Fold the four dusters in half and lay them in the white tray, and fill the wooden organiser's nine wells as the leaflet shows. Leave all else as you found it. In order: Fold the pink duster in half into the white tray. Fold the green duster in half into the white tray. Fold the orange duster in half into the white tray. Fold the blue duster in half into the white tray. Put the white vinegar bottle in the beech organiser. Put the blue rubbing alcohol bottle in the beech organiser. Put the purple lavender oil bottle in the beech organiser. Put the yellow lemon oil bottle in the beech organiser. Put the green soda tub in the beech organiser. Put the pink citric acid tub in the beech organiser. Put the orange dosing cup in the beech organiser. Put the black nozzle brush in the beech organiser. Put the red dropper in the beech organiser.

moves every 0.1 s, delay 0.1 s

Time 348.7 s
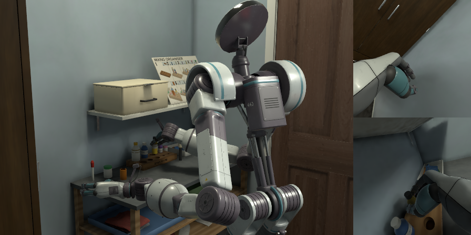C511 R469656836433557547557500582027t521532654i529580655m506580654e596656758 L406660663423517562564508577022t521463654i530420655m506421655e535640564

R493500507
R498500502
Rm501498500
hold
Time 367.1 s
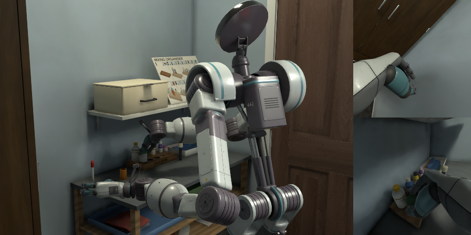C511 R455660801444579526542500591037t521528653i529585655m506586655e583624788 L406660663423517562564508577022t521463654i530420655m506421655e535640564

R501502499
R500502500
Re499497502
R500501500
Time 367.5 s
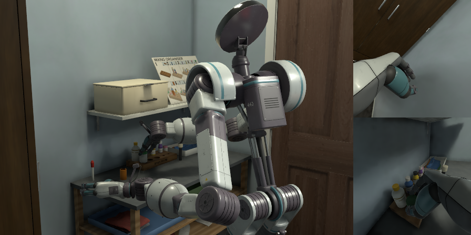C511 R455661801444579526542500591037t521528653i529585655m506586655e584625788 L406660663423517562564508577022t521463654i530420655m506421655e535640564

R500501500
R500502500
R500502500
R500502500
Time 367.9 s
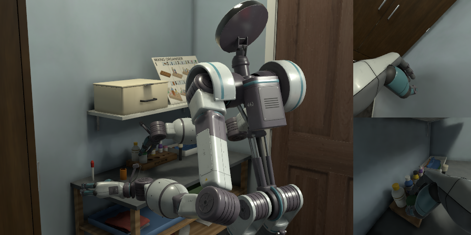C511 R455662801444579526542500591037t521528653i529585655m506586655e584624789 L406660663423517562564508577022t521463654i530420655m506421655e535640564

R500503500t500514497
R500503500
R501504500
R501505500
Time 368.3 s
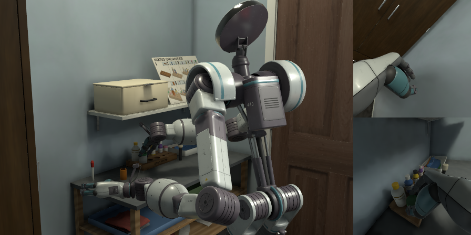C511 R455663801444579526542500591037t521528653i529584655m506586655e584625788 L406660663423517562564508577022t521463654i530420655m506421655e535640564

R500505500
R500505500
R500504500
R500504500
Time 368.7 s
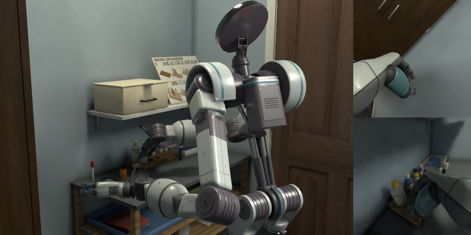C511 R455665801444579526542500591037t521528653i529584655m506586655e584626788 L406660663423517562564508577022t521463654i530420655m506421655e535640564

R500503500
R500504500
R500503500
R500503500
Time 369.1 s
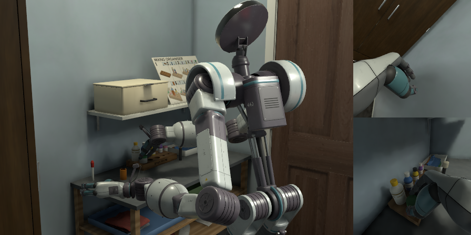C511 R455667801444579526542500591037t521528653i529584655m506586655e584626787 L406660663423517562564508577022t521463654i530420655m506421655e535640564

R500502500
R500502500
R500501500
R501502500
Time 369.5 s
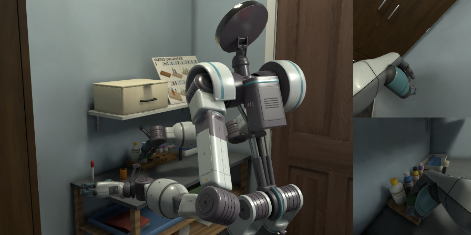C511 R454668801444579526542500591037t521528653i529584655m506586655e584627787 L406660663423517562564508577022t521463654i530420655m506421655e535640564

R501502500
hold
R500502500
hold
R500500500
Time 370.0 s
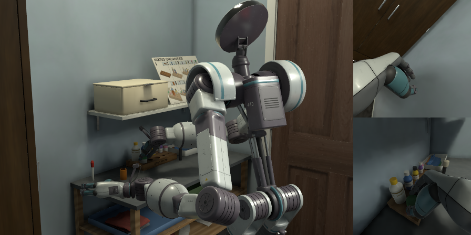C511 R455668801444579526542500591037t521528653i530584655m506586655e584627786 L406660663423517562564508577022t521463654i530420655m506421655e535640564

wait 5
Rt501512498i500491498
Rt501505499i500496499m500499499
Rt500499500i500501500m500501500
hold
Ri500501500m500501500
Rt500499500i500501500m500501500
Rt500498500i500502500m500503500
Rt500494500i500507500m500506500
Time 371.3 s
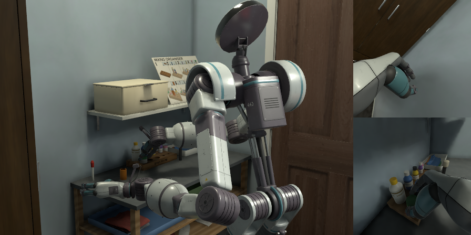C511 R455668801444579526542500591041t521526653i530587655m506588655e584627786 L406660663423517562564508577022t521463654i530420655m506421655e535640564

Rt500492500i500510500m500508500
Ri500509499m500507500
Rt501498500i500504499
hold
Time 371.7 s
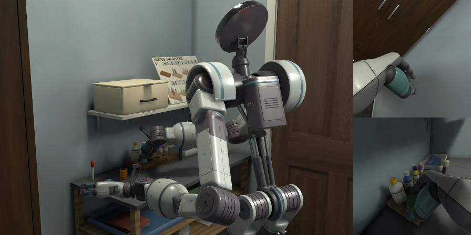C511 R455668801444579526542500591058t521518653i530597655m506596655e584627786 L406660663423517562564508577022t521463654i530420655m506421655e535640564

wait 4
R502496499
R504492499
R505490498
R505491498
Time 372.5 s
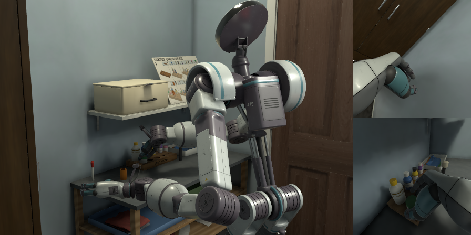C511 R455667800444579526542500591058t521519653i530597654m506597655e585627787 L406660663423517562564508577022t521463654i530420655m506421655e535640564

R507490496
R510489496
R512489495
R513489496e509496506
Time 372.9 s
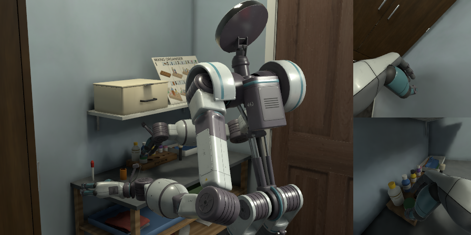C511 R458662799444579526542500591058t522519653i530597654m506597655e587627788 L405660663423517562564508577022t521463654i530420655m506421655e535640564

R517491502e514495509
R522494510e521496510
R526497514500500499500e526497510
R525496514e525496509
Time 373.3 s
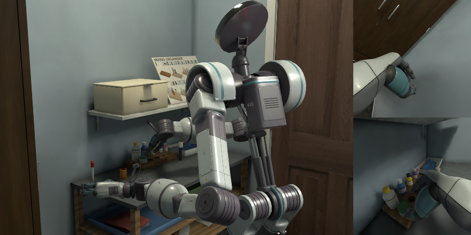C511 R466659800444579526542500591058t522519653i530597654m506597655e593625791 L405660663423517562564508576022t521463654i530420655m506421655e535640564

R516497509
hold
hold
hold
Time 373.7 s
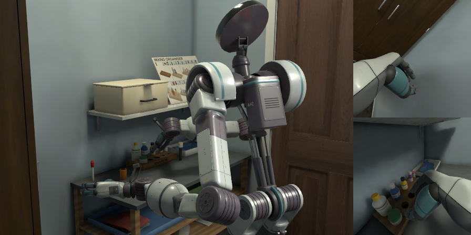C511 R473657804444579526542500591058t522519653i530597654m506597655e601624794 L406660663423517562564508577022t521463654i530420655m506421655e535640564

hold
Re501513490
Re502526481
Re502532475
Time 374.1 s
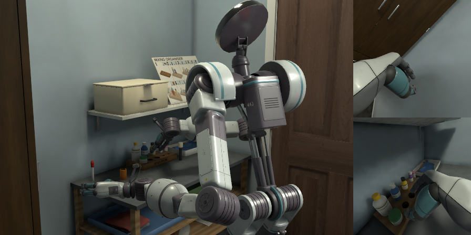C511 R472657804444579526542500591058t522519653i530597654m506597655e601626792 L406660663423517562564508577022t521463654i530420655m506421655e535640564

Re501531473
Re500529472
Re499528471
Re498527469
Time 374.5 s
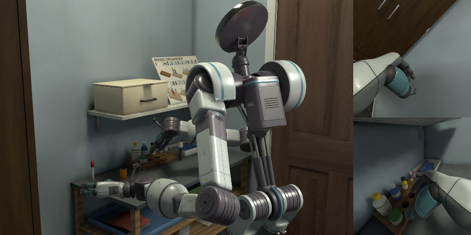C511 R473657804445579525542500591058t522519653i530597654m506597655e601642779 L406660663423517562564508577022t521463654i530420655m506421655e535640564

R500501499e497526468
Re496525467
Re495524465
R500500500e493522464
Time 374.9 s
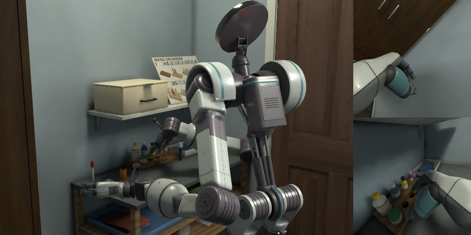C511 R473658804445579525542500591058t522519653i530597654m506597655e600650768 L406660663423517562564508577022t521463654i530420655m506421655e535640564

Re494517471
hold
hold
hold
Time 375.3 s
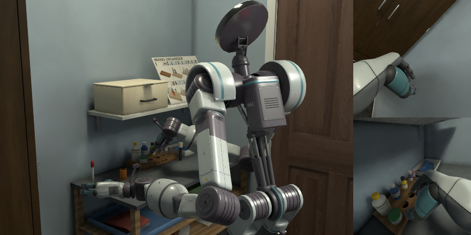C511 R473658804445579525542500591058t522519653i530597654m506597655e598656757 L406660663423517562564508577022t521463654i530420655m506421655e535640564

hold
hold
Ri500501500
R500500500t500494501i499508502m500490495
Rt500483502i496516502m501469478
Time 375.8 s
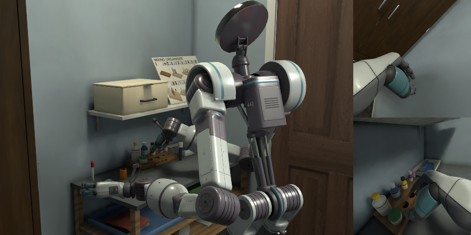C511 R473658804444579526542500591058t522519653i530597654m506597655e598656758 L406660663423517562564508577022t521463654i530420655m506421655e535640564

Rt500474500i493524500m502460455
Rt500476498i493522497m503472450
Rt500485497i496514497m502490465
Rm501497488
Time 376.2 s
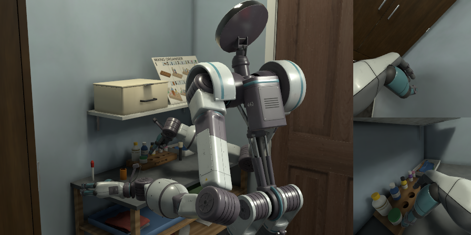C511 R473658804444579526542500591077t521493654i523624655m508556609e598656758 L406660663423517562564508577022t521463654i530420655m506421655e535640564

Rm500500495
hold
hold
hold
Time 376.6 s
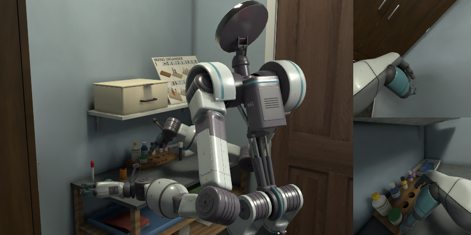C511 R473658804444579526542500591085t521486652i522629652m508554593e598656758 L406660663423517562564508577022t521463654i530420655m506421655e535640564

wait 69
R503499508500501500500t500507501i500491502
R506498516t500510501i500487502
R507498520500501501500t500512501i500487501
R507498519501501501500t500511500i500489500
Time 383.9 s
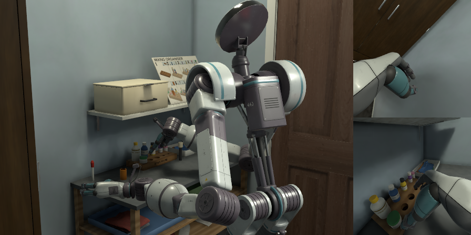C511 R474657807445579526543500590075t522493653i522621654m508554593e599656759 L406660663423517562564508577022t521463654i530420655m506421655e535640564

R507498519t500510500i500490500
R507498519500501500500t500510500i500490500
R507498519500502501500t500510500i500490500
R507498519t500511500i500489500e506496508
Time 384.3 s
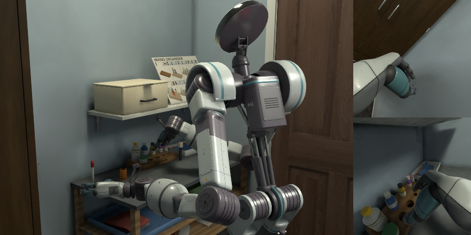C511 R476656815444578528544500590054t522506653i522606654m508554593e601655761 L406660663423517562564508577022t521463654i530420655m506421655e535640564

R507499519501502500500t500511500i500489500e506495509
R507498521501502500500t500511500i500495500e504496508
R507499521500502501500t500509500i500496500e503497506
R507499521500503501500t500502500i500496500e503497506
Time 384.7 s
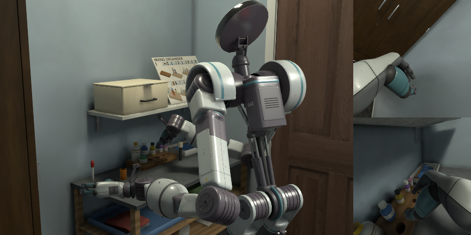C511 R479656823445578530546499589034t522520653i522594654m508554593e603653764 L406660663423517562564508577022t521463654i530420655m506421655e535640564

R507498520t500502500e503496506
R507499520501502501500t500501500i500499500e503496506
R507499521501503501500t500506499i500495499m500500498e503496506
R507500521t500501500i500499500m500500499
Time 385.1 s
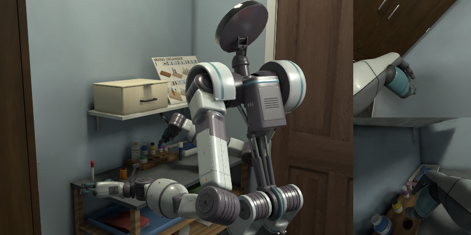C511 R482655832445577532549500587028t521524653i522591654m508554593e604652767 L406660663423517562564508577022t521463654i530420655m506421655e535640564

R507500520t500502500i500498500
R508500520500499500500t500506499i500494499m500500497
R508500521500498500500t500499500i500501500m500500501
R509500521500498500500
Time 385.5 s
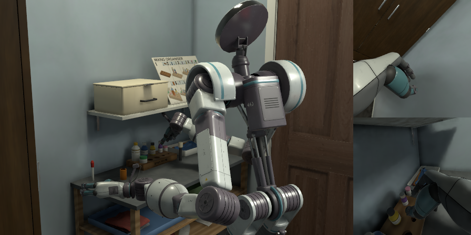C511 R485655841445577533550499586022t522528653i522587654m509554591e606650769 L406660663423517562564508577022t521463654i530420655m506421655e535640564

R508500520500497500500e511494510
R508501520e512494510
R508501520500498500500
R508501520500497500500
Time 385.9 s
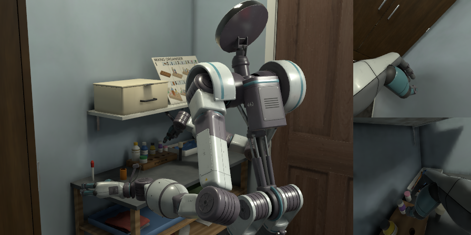C511 R489655850444577531547500588026t521526653i522590654m509554593e610648773 L406660663423517562564508577022t521463654i530420655m506421655e535640564

R506501519500496500500
R504503518500495500500
R504504517500494500500
R504504517501493501500
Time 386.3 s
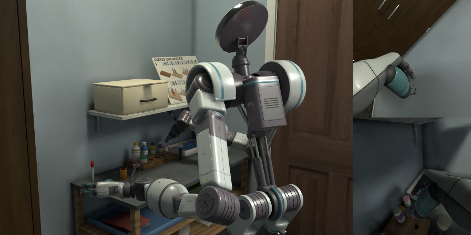C511 R491656858442577527542500591026t521526653i522590654m509554593e613646776 L406660663423517562564508577022t521463654i530420655m506421655e535640564

R504505517500493501500e513493509
R504506516500494500500e511492509
R501506514500495500500
R497508510500495500500
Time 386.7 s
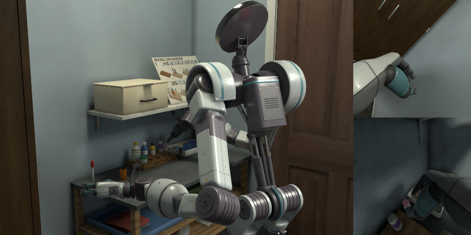C511 R492658865440577522533500594026t521526653i522590654m509554593e618643780 L406660663423517562564508577022t521463654i530420655m506421655e535640564

R496509508500495500500
R497508508500496500500
R499505505500497501500
R500502502
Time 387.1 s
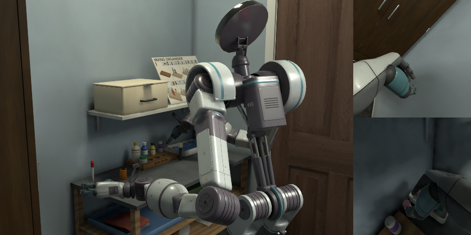C511 R491662868439577517527500596026t521526653i522590654m509554593e618641782 L406660663423517562564508577022t521463654i530420655m506421655e535640564

hold
hold
hold
hold
R499501500
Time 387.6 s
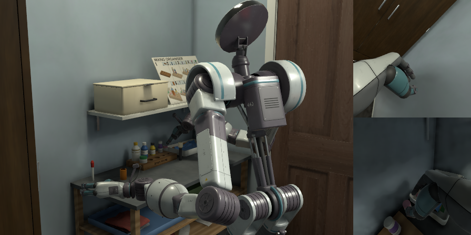C511 R491662869438577517526500597026t521526653i522590654m509554593e619641782 L406660663423517562564508577022t521463654i530420655m506421655e535640564

R497503501
R496504501
R496504501
R496504501
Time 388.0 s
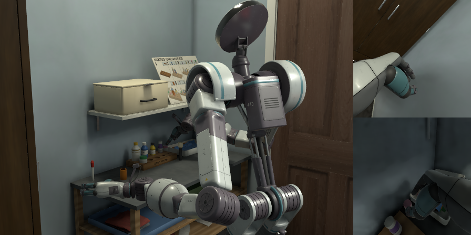C511 R490664869438577517526500597026t521526653i522590654m509554593e618641781 L406660663423517562564508577022t521463654i530420655m506421655e535640564

R496504501
R496504501
R496504501
R496505501
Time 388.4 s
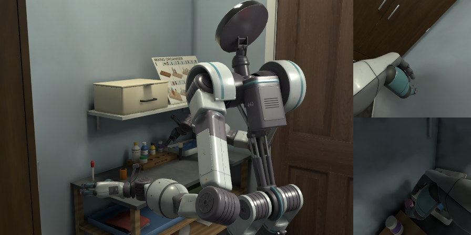C511 R488665870438577517526500597026t521526653i522590654m509554593e616641781 L406660663423517562564508577022t521463654i530420655m506421655e535640564

R496505502
R496504502
R496503501
R497504501
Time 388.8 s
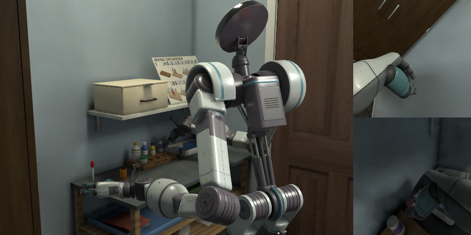C511 R486667870438577517526500597026t521526653i522590654m509554593e614642781 L406660663423517562564508577022t521463654i530420655m506421655e535640564

R497505501
R497505501
R497505500e498498501
R497505500e498498502
